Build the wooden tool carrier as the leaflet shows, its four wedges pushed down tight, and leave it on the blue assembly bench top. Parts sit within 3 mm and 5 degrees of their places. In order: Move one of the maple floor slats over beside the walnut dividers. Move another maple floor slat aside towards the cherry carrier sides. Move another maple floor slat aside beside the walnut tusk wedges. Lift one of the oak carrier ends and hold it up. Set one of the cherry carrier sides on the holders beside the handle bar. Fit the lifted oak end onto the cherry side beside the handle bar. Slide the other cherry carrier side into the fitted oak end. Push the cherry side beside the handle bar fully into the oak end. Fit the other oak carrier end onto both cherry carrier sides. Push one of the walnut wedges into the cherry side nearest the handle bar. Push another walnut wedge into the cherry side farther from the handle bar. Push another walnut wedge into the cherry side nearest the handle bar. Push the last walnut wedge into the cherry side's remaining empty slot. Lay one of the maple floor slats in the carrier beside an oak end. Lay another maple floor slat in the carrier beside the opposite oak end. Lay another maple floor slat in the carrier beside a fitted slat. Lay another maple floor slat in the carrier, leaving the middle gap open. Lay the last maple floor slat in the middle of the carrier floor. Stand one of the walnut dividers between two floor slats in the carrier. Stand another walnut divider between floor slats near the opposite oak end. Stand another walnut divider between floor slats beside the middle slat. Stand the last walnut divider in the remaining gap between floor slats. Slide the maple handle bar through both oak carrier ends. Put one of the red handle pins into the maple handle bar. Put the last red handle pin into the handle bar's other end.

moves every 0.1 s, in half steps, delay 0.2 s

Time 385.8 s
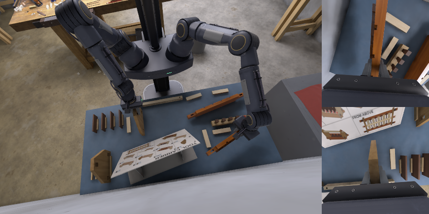C565 R444703330503598480401500485018e417578374 L583707303500600500449500586020e575614377

L435470613502516500500
L421482606502516501500
L410492594500514502500
L400502587500514502500
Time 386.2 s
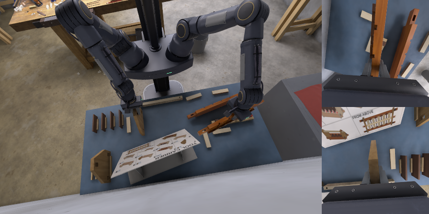C565 R444703331503598480401500485018e417578374 L575700323501600499458501591020e576600390

L390508581500514500500
L388514573502514500500
L384516566502514500500
L384520555500512502500
